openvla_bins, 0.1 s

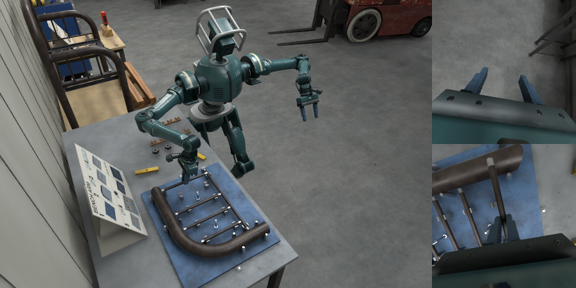R -140 165 1313, -19 80 57, -47 -58 66, 12. L 515 -144 1577, 23 96 17, -91 27 -30, 68. Base. Camera 1100, -1 -75 -67

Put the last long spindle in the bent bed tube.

131 131 129 128 128 128 0 128 128 128 128 128 128 156 128 128 128
